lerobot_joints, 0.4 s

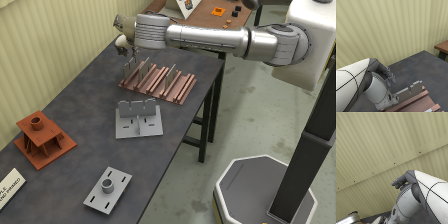R joints 55 30 -3 105 -124 77 -110, 656 -33 502, 13 88 -46, 99 -10 10, 104, tips 9 -10 133, 25 112 135, 7 113 135, -11 113 131. L joints 87 55 -102 79 -107 31 -104, 755 188 153, 5 -30 -95, -98 -17 0, 24, tips 15 -30 134, 26 -71 135, 7 -71 135, -11 -43 71. Torso joints 811. Camera -120 1122 1037, 41 -58 -71, -82 -58 0
{"right_j1.pos": 55.1, "right_j2.pos": 30.1, "right_j3.pos": -3.1, "right_j4.pos": 104.8, "right_j5.pos": -123.7, "right_j6.pos": 76.6, "right_j7.pos": -110.2, "right_grip.pos": 100, "right_thumb_x.pos": 8.8, "right_thumb_y.pos": -9.9, "right_thumb_z.pos": 133.1, "right_index_x.pos": 24.9, "right_index_y.pos": 112.2, "right_index_z.pos": 134.9, "right_middle_x.pos": 6.5, "right_middle_y.pos": 112.7, "right_middle_z.pos": 135.3, "right_ring_x.pos": -11.4, "right_ring_y.pos": 113.1, "right_ring_z.pos": 131.4, "left_j1.pos": 87.4, "left_j2.pos": 54.5, "left_j3.pos": -102.4, "left_j4.pos": 78.9, "left_j5.pos": -107.5, "left_j6.pos": 31.1, "left_j7.pos": -104.3, "left_grip.pos": 24, "left_thumb_x.pos": 15.2, "left_thumb_y.pos": -30.2, "left_thumb_z.pos": 133.9, "left_index_x.pos": 25.7, "left_index_y.pos": -71.0, "left_index_z.pos": 135.1, "left_middle_x.pos": 6.9, "left_middle_y.pos": -70.6, "left_middle_z.pos": 135.1, "left_ring_x.pos": -10.9, "left_ring_y.pos": -43.0, "left_ring_z.pos": 70.9, "t1.pos": 811.1}

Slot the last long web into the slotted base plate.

{"right_j1.pos": 55.1, "right_j2.pos": 30.1, "right_j3.pos": -3.1, "right_j4.pos": 104.8, "right_j5.pos": -123.7, "right_j6.pos": 76.6, "right_j7.pos": -110.2, "right_grip.pos": 100, "right_thumb_x.pos": 8.8, "right_thumb_y.pos": -9.9, "right_thumb_z.pos": 133.1, "right_index_x.pos": 24.9, "right_index_y.pos": 112.2, "right_index_z.pos": 134.9, "right_middle_x.pos": 6.5, "right_middle_y.pos": 112.7, "right_middle_z.pos": 135.4, "right_ring_x.pos": -11.4, "right_ring_y.pos": 113.1, "right_ring_z.pos": 131.4, "left_j1.pos": 86.3, "left_j2.pos": 52.3, "left_j3.pos": -102.1, "left_j4.pos": 76.9, "left_j5.pos": -109.6, "left_j6.pos": 31.0, "left_j7.pos": -101.6, "left_grip.pos": 24, "left_thumb_x.pos": 15.6, "left_thumb_y.pos": -29.8, "left_thumb_z.pos": 133.9, "left_index_x.pos": 25.7, "left_index_y.pos": -71.0, "left_index_z.pos": 135.1, "left_middle_x.pos": 6.9, "left_middle_y.pos": -70.6, "left_middle_z.pos": 135.0, "left_ring_x.pos": -10.9, "left_ring_y.pos": -43.1, "left_ring_z.pos": 70.8, "t1.pos": 811.2}
